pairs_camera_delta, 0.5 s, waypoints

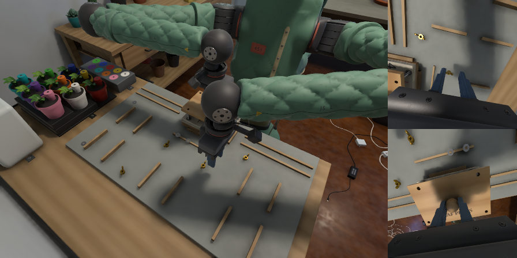R 62 -84 716, 0 66 75, -83 -42 37, 27. L 60 81 585, 1 66 75, -57 62 -54, 31. Camera 598, 0 -66 -75

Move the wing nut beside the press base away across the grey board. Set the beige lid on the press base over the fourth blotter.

R: position x=+0 y=+0 z=-1 grip=-13 | L: position x=-33 y=-10 z=+12 rotation rx=+0.1 ry=-0.6 rz=-0.1 grip=-3
